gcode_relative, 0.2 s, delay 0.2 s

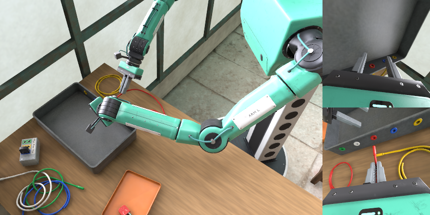R 661 -102 62, 49 53 -70, 57 -79 -20, 4. L 785 16 81, 29 -55 -78, 46 -63 62, 50. Base. Camera 703 832 1145, -14 -59 -79, -98 22 1

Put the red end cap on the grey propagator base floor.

T1 G91 G1 X5.6 Y4.2 Z-2.2 A0.0 B0.0 C0.0 S0.0
T2 G91 G1 X-4.8 Y-9.1 Z-7.6 A0.0 B0.0 C0.0 S41.0
